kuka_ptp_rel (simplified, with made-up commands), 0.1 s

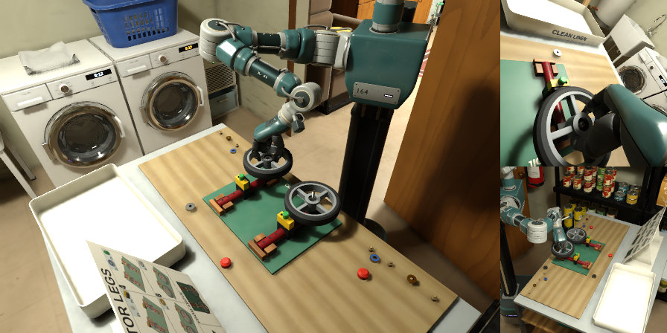R joints 109 52 -117 138 72 -106 153, 384 -215 110, 0 1 -100, 35 -94 -1, 20, tips 15 22 124, 15 69 125, 6 45 63, -10 43 56, -22 42 51. Torso joints 684. Base. Camera 1060 118 703, -67 -39 -64, -47 88 -5

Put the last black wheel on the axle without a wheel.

PTP_REL {A1 -0.37, A2 -0.03, A3 -0.23, A4 -0.06, A5 -0.47, A6 0.18, A7 0.14}
GRIP(5.3)
